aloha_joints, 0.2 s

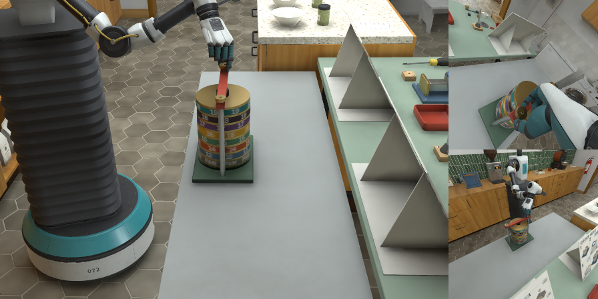R joints 38 25 81 -13 -104 60, 512 -507 269, 0 0 -100, 21 -98 0, 15, tips 16 27 124, 15 69 126, 7 44 64, -10 42 56, -22 42 51. Torso joints 400. Base. Camera 168 -1889 878, 20 82 -54, 97 -25 -2
[0.661, 0.443, 1.410, -0.235, -1.809, 1.047, 0.15, 0.016, 0.027, 0.124, 0.015, 0.069, 0.126, 0.007, 0.044, 0.064, -0.010, 0.042, 0.056, -0.022, 0.042, 0.051, 0.400, 0.000, 0.000, 0.000]

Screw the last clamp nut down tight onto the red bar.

[0.512, 0.613, 1.614, 0.153, -1.643, 0.712, 0.21, 0.016, 0.023, 0.124, 0.015, 0.071, 0.125, 0.007, 0.044, 0.063, -0.010, 0.041, 0.056, -0.021, 0.041, 0.051, 0.400, 0.000, 0.000, 0.000]
